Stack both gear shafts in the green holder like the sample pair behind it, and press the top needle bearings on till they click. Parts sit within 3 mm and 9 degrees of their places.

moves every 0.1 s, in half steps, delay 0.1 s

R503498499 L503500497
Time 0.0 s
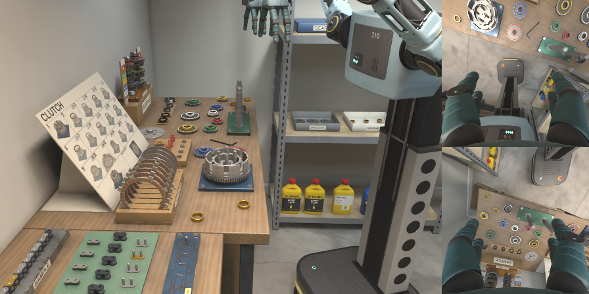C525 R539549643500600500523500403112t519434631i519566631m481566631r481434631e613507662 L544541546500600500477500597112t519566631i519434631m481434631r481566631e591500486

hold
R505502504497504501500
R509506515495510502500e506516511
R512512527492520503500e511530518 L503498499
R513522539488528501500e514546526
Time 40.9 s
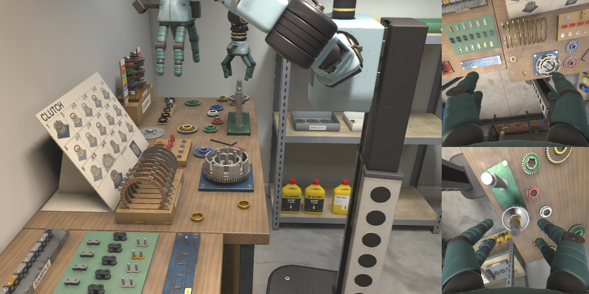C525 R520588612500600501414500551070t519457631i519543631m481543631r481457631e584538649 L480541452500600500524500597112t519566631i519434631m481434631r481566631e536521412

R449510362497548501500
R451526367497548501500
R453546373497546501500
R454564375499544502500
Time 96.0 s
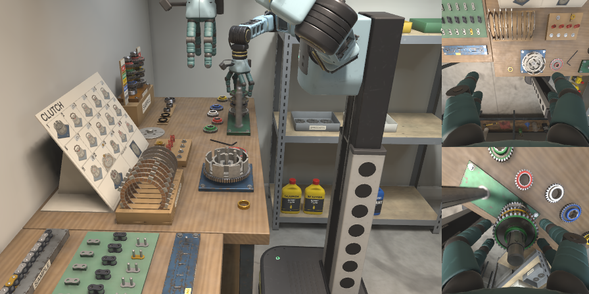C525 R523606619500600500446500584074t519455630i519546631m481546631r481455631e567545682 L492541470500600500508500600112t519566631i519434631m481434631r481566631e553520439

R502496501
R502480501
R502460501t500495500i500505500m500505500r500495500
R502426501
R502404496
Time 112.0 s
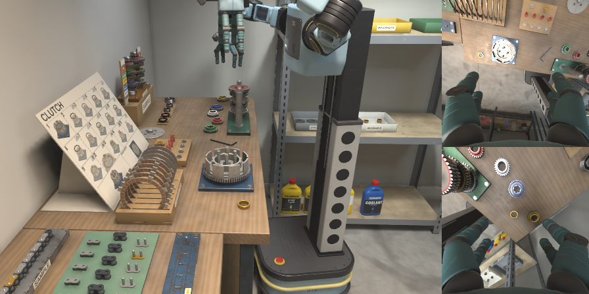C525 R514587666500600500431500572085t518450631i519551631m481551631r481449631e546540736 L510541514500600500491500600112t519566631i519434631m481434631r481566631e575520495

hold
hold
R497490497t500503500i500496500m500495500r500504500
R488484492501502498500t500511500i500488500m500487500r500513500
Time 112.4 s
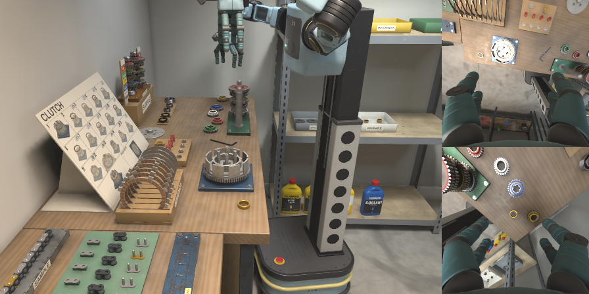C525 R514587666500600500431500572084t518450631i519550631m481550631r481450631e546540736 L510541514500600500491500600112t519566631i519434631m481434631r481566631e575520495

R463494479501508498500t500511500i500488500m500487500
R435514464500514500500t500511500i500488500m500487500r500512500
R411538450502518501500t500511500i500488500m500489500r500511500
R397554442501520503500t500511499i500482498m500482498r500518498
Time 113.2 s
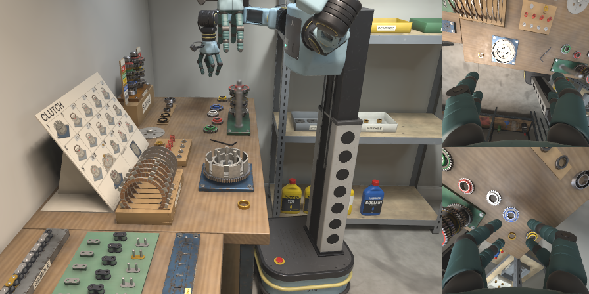C525 R490597652502600501444500583032t519475630i519522630m481522629r481478629e526542719 L510541514500600500491500600112t519566631i519434631m481434631r481566631e575520495

R390572438500522504500e439524408
R388572438500522504500
R388572438500522504500
R388570438498522504500
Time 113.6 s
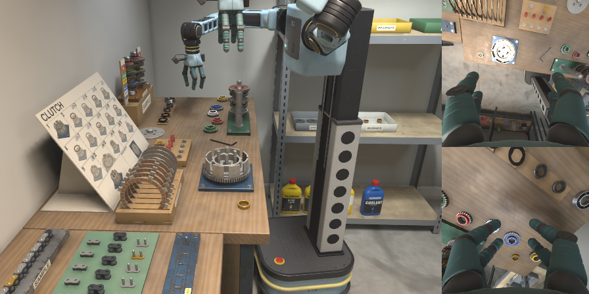C525 R472608643502600501454500589044t519470631i519530631m481530631r481470631e516546705 L510541514500600500491500600112t519566631i519434631m481434631r481566631e575520495

R391572439498522504500
R395570441498522504500
R414560452500518504500
R435548464500514504500
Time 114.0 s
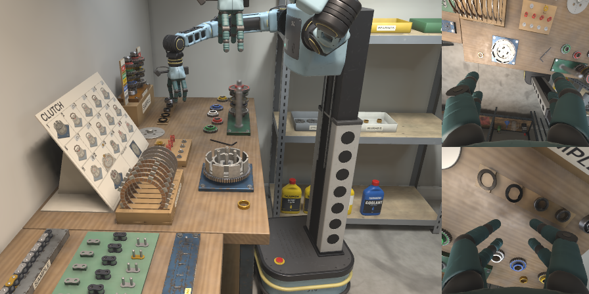C525 R456619634502600500464500593045t519469631i519530631m481530631r481470631e511552685 L510541514500600500491500600112t519566631i519434631m481434631r481566631e576520495

R463530479
R483516490
hold
R499502502
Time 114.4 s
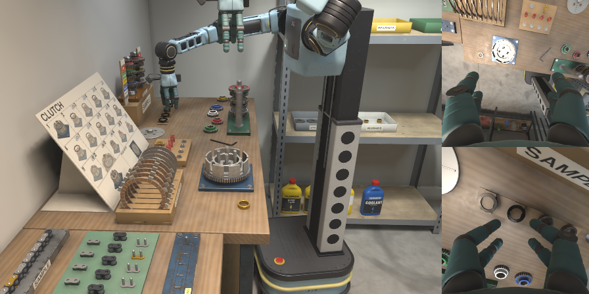C525 R451623631501600501468500595045t519469631i519530631m481530631r481470631e511555678 L510541514500600500491500600112t519566631i519434631m481434631r481566631e576520495

hold
hold
R501518503
R500538504
R500552504
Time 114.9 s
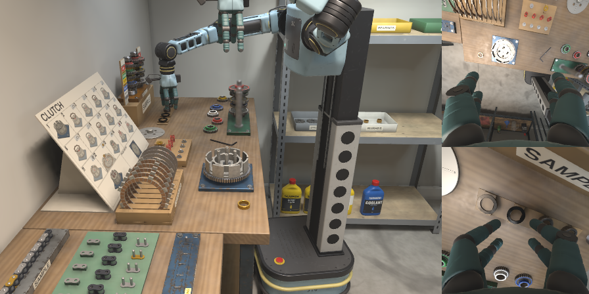C525 R451625631500600500468500595045t519469631i519530631m481530631r481470631e511556677 L510541514500600500491500600112t519566631i519434631m481434631r481566631e576520495

R500554504499502502500
R501540503
R501524503499500502500t500504501i500495500m500495500r500505500
R501512503
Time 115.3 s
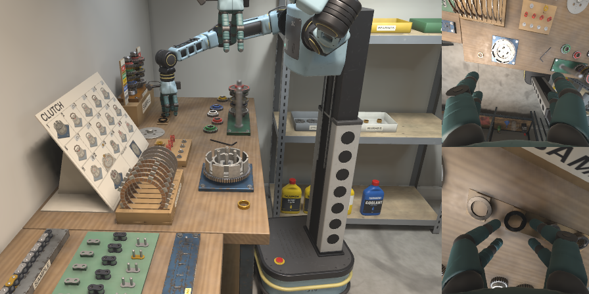C525 R451631631500600500468500595044t519470631i519530631m481530631r481470631e512559675 L510541514500600500491500600112t519566631i519434631m481434631r481566631e575520495

R503504503500496500500t500505500i500495500m500495500r500505500
R503500503500496500500t500501500i500498500m500499500r500502500
Rt500510497i500485496m500486496r500515496
Rt500520493i500470488m500471488r500529488
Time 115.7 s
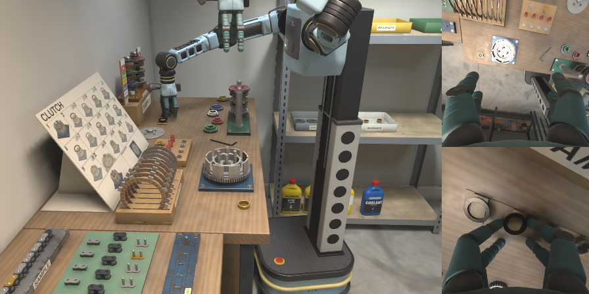C525 R451632631500600500467500594036t519474631i519526631m481525631r481475631e512560675 L510541514500600500491500600112t519566631i519434631m481434631r481566631e576520495

Rt500527489i500462480m500463481r500537481
Rt500522492i500467485m500478489r500521489
Rt500516495i500474490m500495499r500504498
Rt500511498i500481494m500502502r500498502
Rt500507499i500486496m500506503r500494503
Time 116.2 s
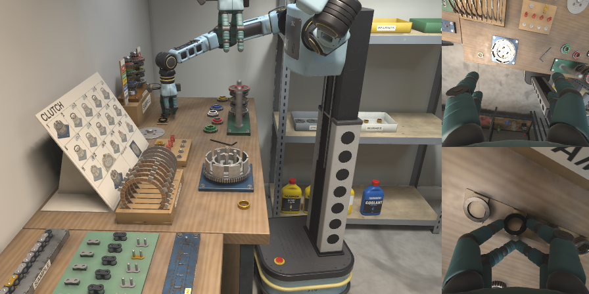C525 R451633631500600500466500594031t519476630i519524631m481506625r481494625e512560675 L510541514500600500491500600112t519566631i519434631m481434631r481566631e575520495

Rt500505499i500490497m500509503r500491503
Rt500504499i500493498m500510503r500490503
Ri500495499m500509503r500491503
Rt500503500
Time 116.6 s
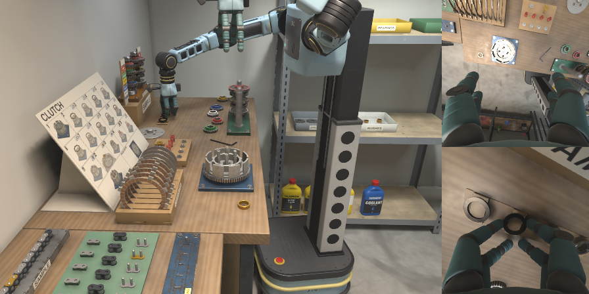C525 R450632631500600500466500594033t519475631i519524631m481515629r481485628e512560675 L510541514500600500491500600112t519566631i519434631m481434631r481566631e575520495

Rt500506499i500491498m500499500r500501500
Rt500509498i500486496m500494498r500506498
R505498504
Rt500509498m500495499r500505499
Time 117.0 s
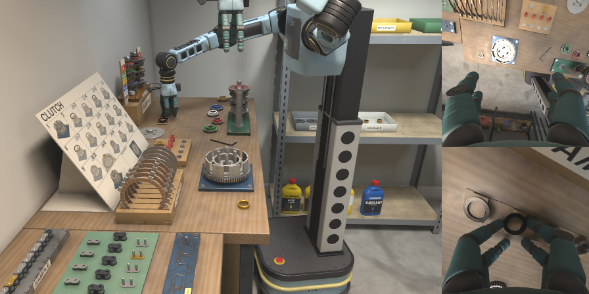C525 R451632631500600500466500594033t519475631i519524631m481515629r481485629e512560675 L510541514500600500491500600112t519566631i519434631m481434631r481566631e575520495

Rt500507498i500489497m500500501r500500501
Rt500506499i500491498m500503501r500497501
Rt500505499i500493498m500505501r500495501
Rt500504499i500494499m500505501r500495501
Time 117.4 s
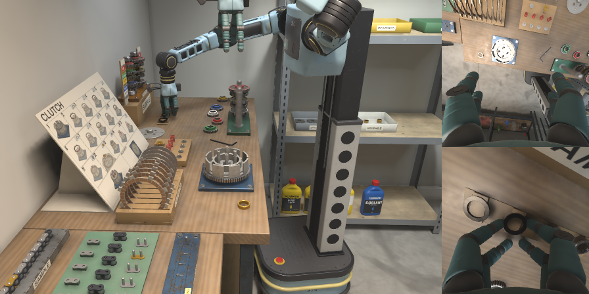C525 R451632631500600500466500594033t519475631i519525631m481514629r481486629e512559675 L510541514500600500491500600112t519566631i519434631m481434631r481566631e575520495

R504490502t500503499i500495499m500505501r500495501
R506474501500498500500t500503500e498482505
R522456499500490500500t500505499i500492498m500500501r500500501e497472530
R552442497498478499500t500508499i500487497m500494499r500506499e496464557
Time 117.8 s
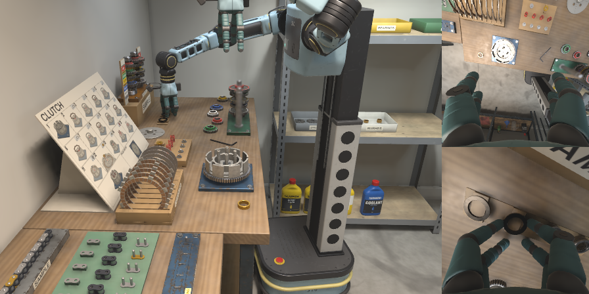C525 R451631631500600500466500594034t519475631i519525631m481519630r481481630e511558677 L510541514500600500491500600112t519566631i519434631m481434631r481566631e576520495

R581432495498466499500t500509498i500486496m500493498r500507498
R604426495498456499500t500507498i500488497m500496498r500504498
R618422492500452500500t500505499i500491498m500501500r500499500
R622420492501448498500t500504499i500492498m500504501r500496501
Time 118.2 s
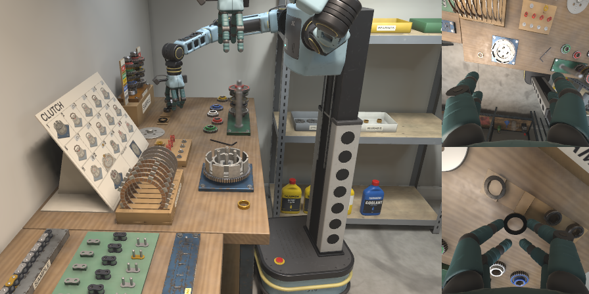C525 R462621630499600500450500587033t519476631i519525631m481513628r481487628e512552690 L510541514500600500491500600112t519566631i519434631m481434631r481566631e576520495

R623420490501448498500i500494499m500505502r500495502
R623420490501446498500t500503499m500505501r500495501e511464547
R623420490501446498500i500495499m500504501r500496501e509460537
R625420491501446498500
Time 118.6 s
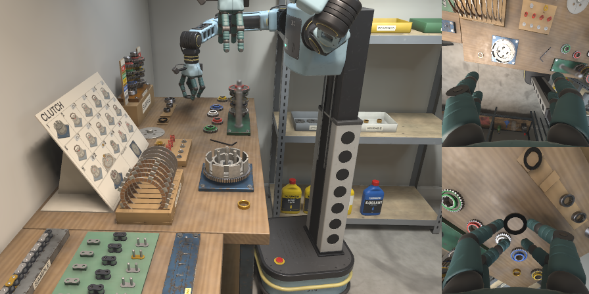C525 R480609628499600500429499570034t519475631i519525631m481519630r481482630e514546698 L510541514500600500491500600112t519566631i519434631m481434631r481566631e575520495

R625420491501446498500t500504499i500493498m500499500r500501500
R625420491500448496500t500507499i500488497m500495499r500505499
R623422490502448496500t500508498i500486496m500493498r500507498
R623424490502448496500i500487497
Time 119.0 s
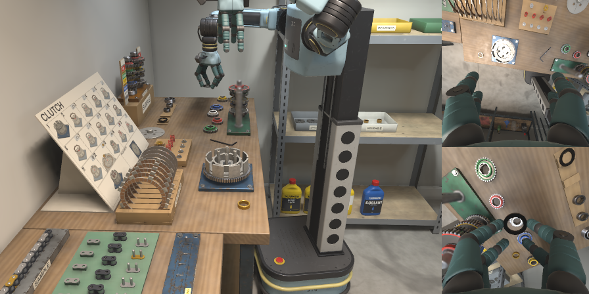C525 R499597626499600499412499548033t519475631i519525631m481517630r481483630e515541702 L510541514500600500491500600112t519566631i519434631m481434631r481566631e575520495

R621438490501448498500t500506499i500490498m500499500r500501500e500468496
R617462490501448498500t500505499i500492498m500503501r500497501
R600492493501456498500t500504499i500493498m500505501r500495501
R575518495501466498500t500503499i500494498m500505501r500495501
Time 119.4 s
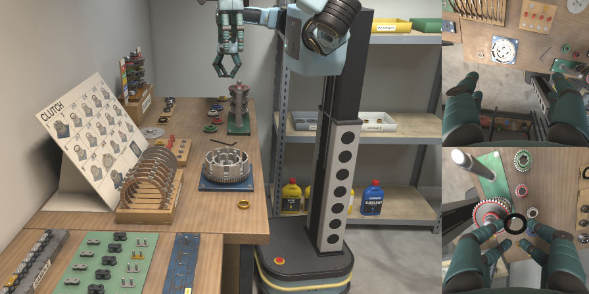C525 R516588624499600500403499523033t519475631i519525631m481515629r481485629e515537701 L510541514500600500491500600112t519566631i519434631m481434631r481566631e575520495

R549528498i500495499m500504501r500496501
R527522499499490497500t500503500
Rt500506499i500490498m500497499r500503499
Rt500509498i500486496m500493498r500507498
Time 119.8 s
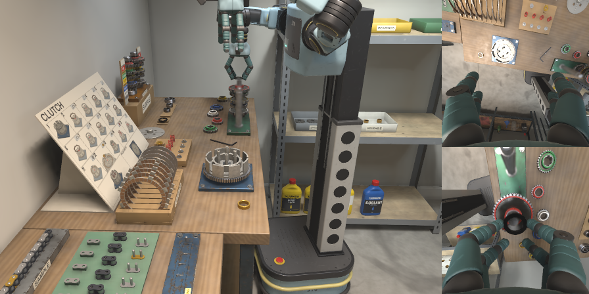C525 R524592624500600500401500512034t519475631i519525631m481520630r481481630e514539700 L510541514500600500491500600112t519566631i519434631m481434631r481566631e575520495

Rt500508498i500487497
Rt500507498i500490497m500498499r500502499
Rt500505499i500492498m500503501r500498501
Rt500504499i500493498m500505501r500495501
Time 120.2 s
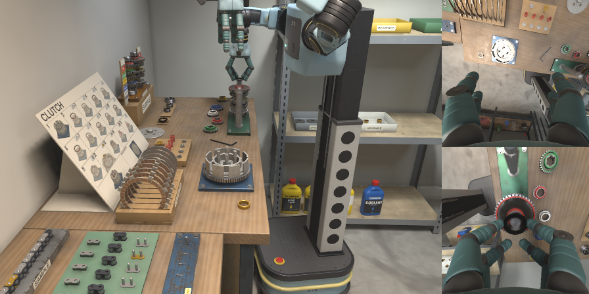C525 R524592624500600500401500511033t519476631i519525631m481514629r481486629e514539700 L510541514500600500491500600112t519566631i519434631m481434631r481566631e575520495

Rt500503500i500494499
R501500503m500504501r500496501
hold
R501500503t500504499i500493499m500500501r500499501
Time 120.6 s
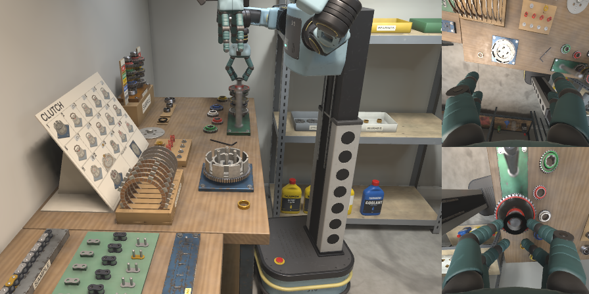C525 R524592624500600500401500511034t519475632i519525631m481519630r481482630e514539700 L510541514500600500491500600112t519566631i519434631m481434631r481566631e575520495

R501500503i500494499m500500501
Ri500495499m500501500r500499500
Rt500503499
Ri500495499
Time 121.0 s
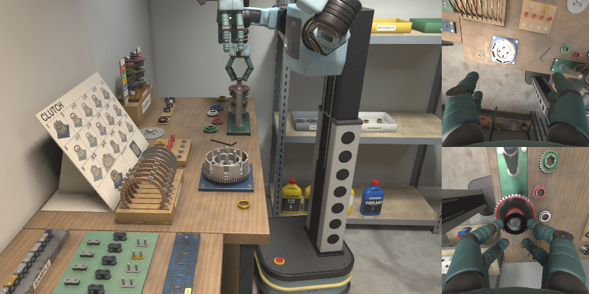C525 R524592624500600500401500511034t519475631i519525632m481520630r481480630e514539700 L510541514500600500491500600112t519566631i519434631m481434631r481566631e575520495

Ri500496499m500501500r500499500
R502500501504498502500t500505499i500492498m500498500r500502500
R502502501508498502500t500507499i500488497m500494499r500506499
R502508501t500508498i500487496m500493498r500507498
R502514501t500507499i500489497m500496499r500504499
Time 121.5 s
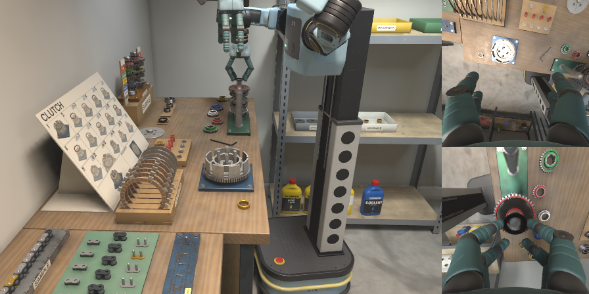C525 R524592624500600503401499511033t519476631i519525631m481516630r481484630e514539698 L510541514500600500491500600112t519566631i519434631m481434631r481566631e575520495

R502518501t500505499i500491498m500500499r500499500
R501520503t500504499i500493498m500503501r500497501
R501520503i500494499m500504501r500496501
R501516503t500503499m500504501r500496501
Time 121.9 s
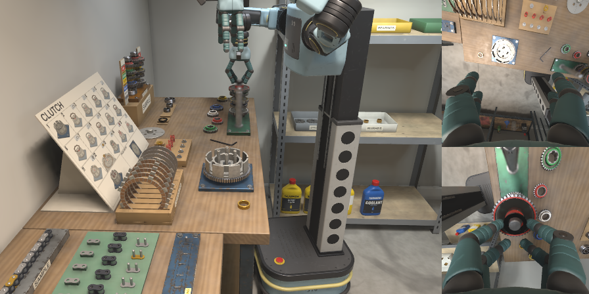C525 R524595623500600503401499511034t519475631i519525631m481517630r481483630e514540697 L510541514500600500491500600112t519566631i519434631m481434631r481566631e575520495

R501512503i500495499
Rm500503501r500497501
R502502501t500504499i500493498m500501500r500499500
R504500500t500506499i500490497m500497499r500503499
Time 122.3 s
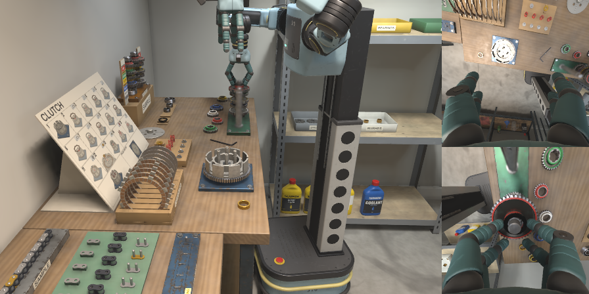C525 R524597623500600503401499511034t519475631i519525631m481520630r481480630e513541697 L510541514500600500491500600112t519566631i519434631m481434631r481566631e575520495

R505500502i500489497m500495498r500505498
R504500506t500507498i500488497m500495498r500506498
R502502505i500489497m500497499r500503499
R501504503t500506499i500491498m500500501r500500501
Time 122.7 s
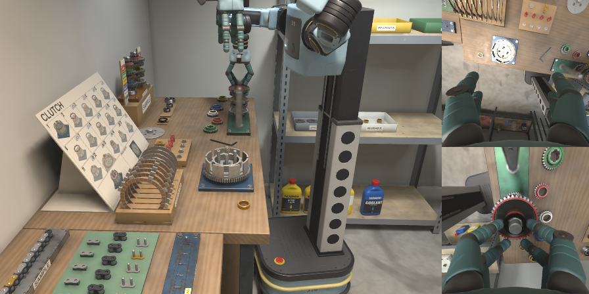C525 R524597624500600503401499511033t519475631i519524631m481515628r481485629e514541698 L510541514500600500491500600112t519566631i519434631m481434631r481566631e575520495

Ri500492498m500502501r500498501
Rt500505499
Rt500504499i500493499m500503501r500497501
Ri500494499m500503501r500497501
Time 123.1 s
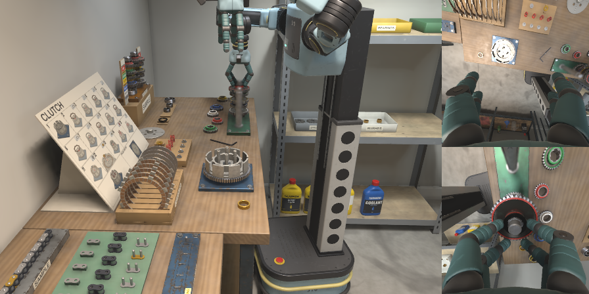C525 R524598623500600503401499511033t519475631i519525631m481517629r481484630e513541697 L510541514500600500491500600112t519566631i519434631m481434631r481566631e575520495

Ri500495499m500503501r500497501
Rt500503500
Rt500502500i500496499
Rt500501500i500499500m500499500r500501500
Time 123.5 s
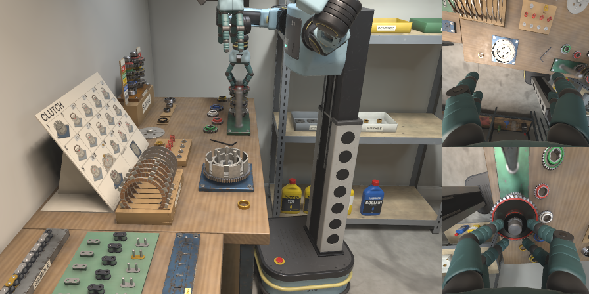C525 R524598623500600503401499511034t519475632i519525631m481520630r481481631e513541697 L510541514500600500491500600112t519566631i519434631m481434631r481566631e575520495

R501500503t500499500i500501500m500500499r500500499
Rt500497500i500503500m500503500r500497500
Rt500495500i500505500m500505500r500495500
Rt500493500i500506500m500510501r500489501
Rt500497500i500504500m500509501
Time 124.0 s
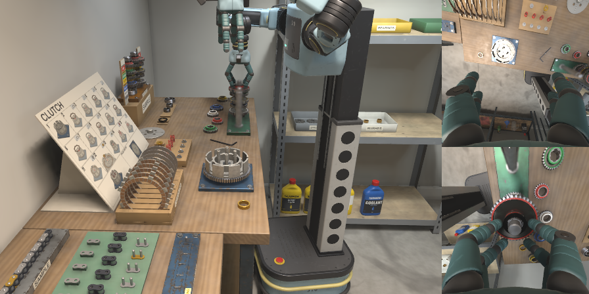C525 R524598623500600503401499511044t519470632i519530632m481524630r481477630e513541697 L510541514500600500491500600112t519566631i519434631m481434631r481566631e575520495

hold
Rr500496500
Ri500500499m500502500
hold
hold
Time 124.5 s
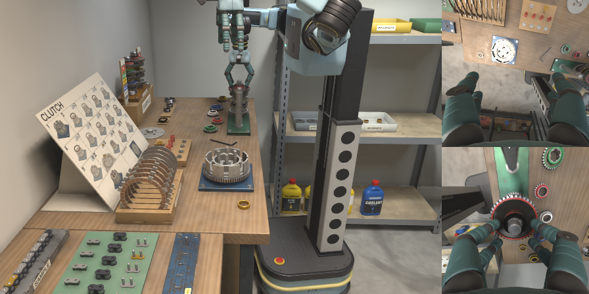C525 R524598623500600503401499511046t519469632i519531631m481530631r481469631e513541697 L510541514500600500491500600112t519566631i519434631m481434631r481566631e575520495

R503480503496500500500t500504499i500495499m500495499r500504499
R500460504494500499500t500512497i500483496m500483496r500517496
R494436508494500499500t500505499i500493499m500493499r500507499
R483428514496500500500t500499500i500502501m500503501r500498501
R457444527t500495501
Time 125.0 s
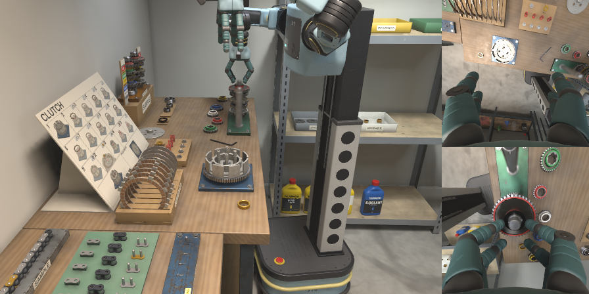C525 R523592624500600501401500511029t519476630i519521629m481521629r481479629e515539700 L510541514500600500491500600112t519566631i519434631m481434631r481566631e575520495

R433472542
R409506555
R394534564e524520553
R385552568e524520548
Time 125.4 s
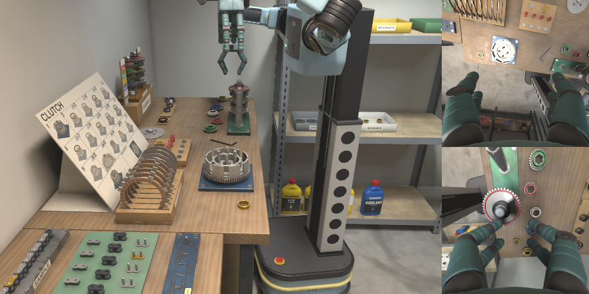C525 R513587629500600500401500511040t519472631i519528631m481528631r481472631e518539707 L510541514500600500491500600112t519566631i519434631m481434631r481566631e575520495

R382562569
R383566572
R382566569
R382568571
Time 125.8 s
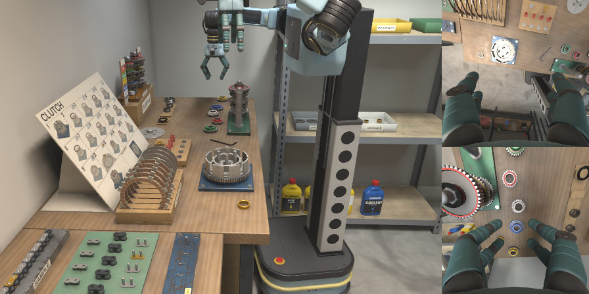C525 R495596639501600500401501511040t519472631i519528631m481528631r481472631e521543712 L510541514500600500491500600112t519566631i519434631m481434631r481566631e575520495

R382568571
R383570572
R382568571
R384568570
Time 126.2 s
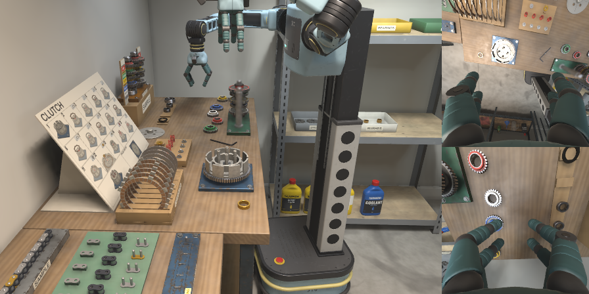C525 R477607650501600500401501511040t519472631i519528631m481528631r481472631e521547712 L510541514500600500491500600112t519566631i519434631m481434631r481566631e575520495

R382568569e483522466
R385568568
R388568567
R406560556
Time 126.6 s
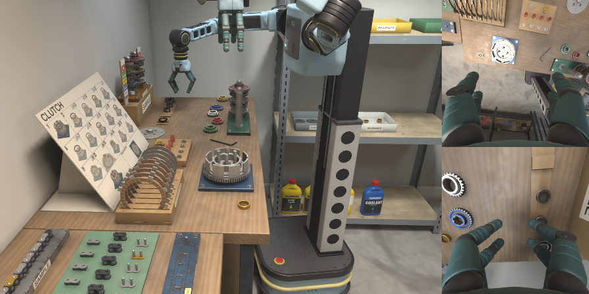C525 R457618661501600500401501511040t519472631i519528631m481528631r481472631e518551706 L510541514500600500491500600112t519566631i519434631m481434631r481566631e576520495

R430548543
R457530527
hold
R493506506
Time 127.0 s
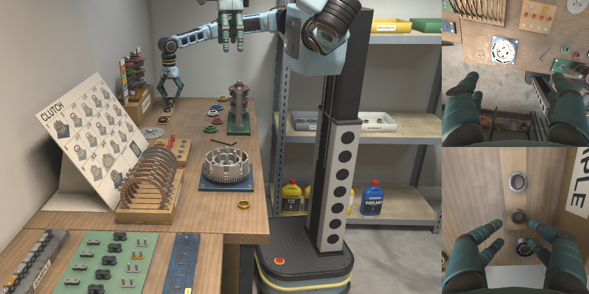C525 R448624666501600500401501511040t519472631i519528631m481528631r481472631e515554700 L510541514500600500491500600112t519566631i519434631m481434631r481566631e576520495

hold
hold
hold
hold
hold
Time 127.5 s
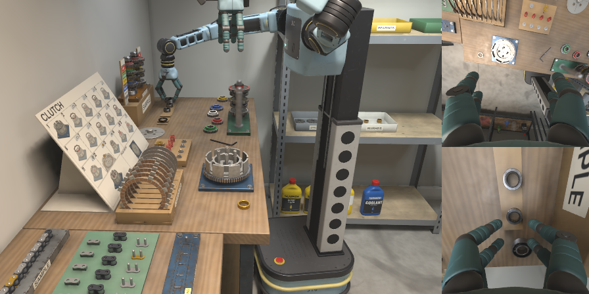C525 R447625667500600500401500511040t519472631i519528631m481528631r481472631e515554700 L510541514500600500491500600112t519566631i519434631m481434631r481566631e576520495

R503498499
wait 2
R504514500
R504530500
R506542501
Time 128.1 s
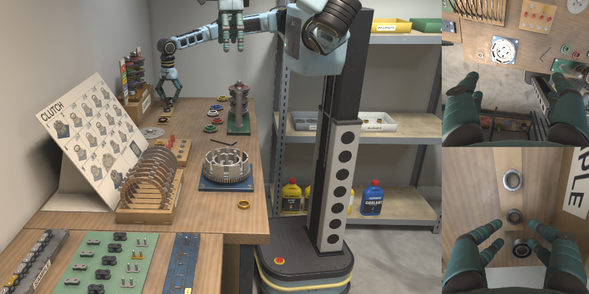C525 R447626666500600500401500511040t519472631i519528631m481528631r481472631e515555699 L510541514500600500491500600112t519566631i519434631m481434631r481566631e576520495

R504544502
R504532502
R504520502t500505500i500494500m500494500r500505500
R502510501500498500500t500510500i500490500m500490500
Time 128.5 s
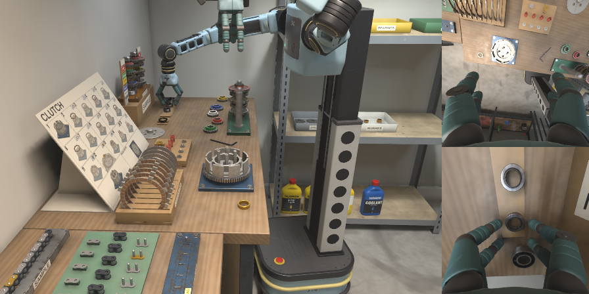C525 R448632666500600500401500511038t519473631i519527631m481527631r481473631e515558698 L510541514500600500491500600112t519566631i519434631m481434631r481566631e576520495

R502504501500496500500t500504500i500495500m500495500r500505500
Rt500504500i500495500m500495500r500505500
Rt500499500i500501500m500497500r500505500
Rt500501500i500498500m500499500r500501500
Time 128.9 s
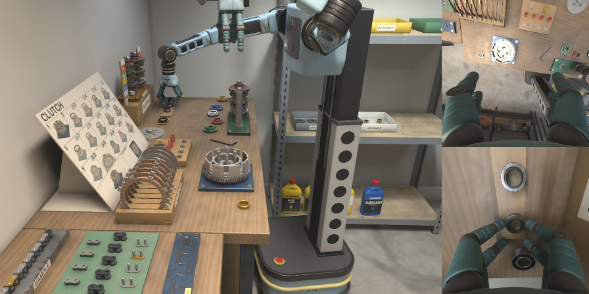C525 R448632666500600500400500509029t519478631i519522631m481520631r481479631e515558698 L510541514500600500491500600112t519566631i519434631m481434631r481566631e576520495

Rt500516494i500475490m500476490r500523491
Rt500530485i500456473m500459473r500541474
Rt500535479i500451462m500456464r500544465
Rt500530484i500455469m500473479r500527479
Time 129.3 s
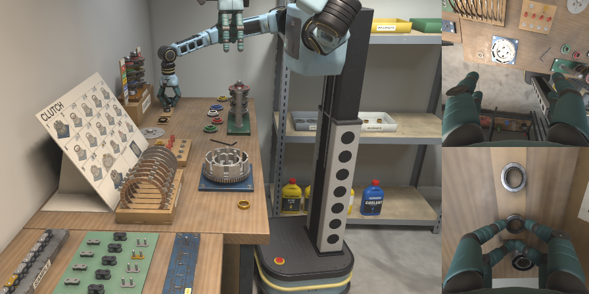C525 R448632666500600500400500509024t518481629i519521631m481504625r481495625e515558698 L510541514500600500491500600112t519566631i519434631m481434631r481566631e576520495

Rt500526488i500459474m500478485r500523484
Rt500523490i500461477m500480487r500520487
Rt500522490i500462478m500482488r500519488
R504496502t500521492i500464481m500483490r500517490
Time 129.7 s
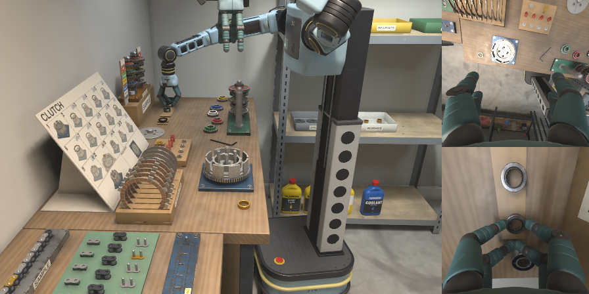C525 R448632666500600500400500509024t518480629i519521631m481504625r481494626e515558698 L510541514500600500491500600112t519566631i519434631m481434631r481566631e576520495

R506482501t500520492i500466482m500484491r500516491
R512464497m500485491
R537448482499498502500t500520492i500467483m500486491r500515491e508470536
R567438465500496500500t500519493i500468484m500486492r500514492
R596432449500494500500m500487492
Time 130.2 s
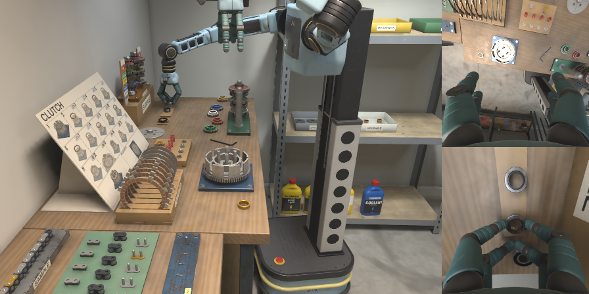C525 R450628665500600500400499508025t518480630i519521631m481505625r481494626e516555703 L510541514500600500491500600112t519566631i519434631m481434631r481566631e576520495

R613430440498494499500t500518493i500469484r500513492
R622428435499494497500i500469485m500488493r500513493
R625426434499494497500
R627426435499492497500
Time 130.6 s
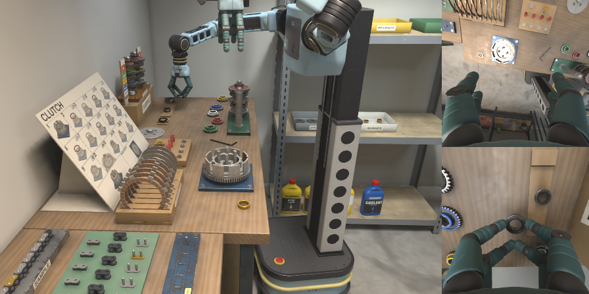C525 R466617656499600500400499505025t518480630i519521631m481505625r481494626e520550711 L510541514500600500491500600112t519566631i519434631m481434631r481566631e575520495

R625426434499492497500e507472514
R626426432499492497500e503470508
R625426434501492498500e495468496
R627426433e491472487
